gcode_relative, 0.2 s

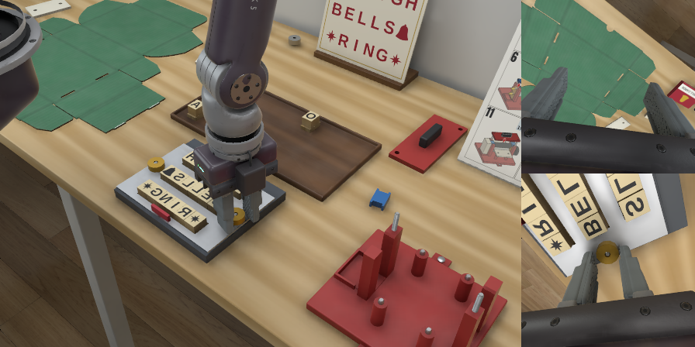R 236 -363 836, 0 0 -100, 77 -64 0, 30. L 458 198 1052, 0 0 -100, 0 100 0, 94. Base. Camera -277 -563 1396, 71 23 -66, 30 -95 -1

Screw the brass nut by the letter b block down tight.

T1 G91 G1 X3.6 Y-1.1 Z-0.3 A0.0 B0.0 C22.3 S39.5
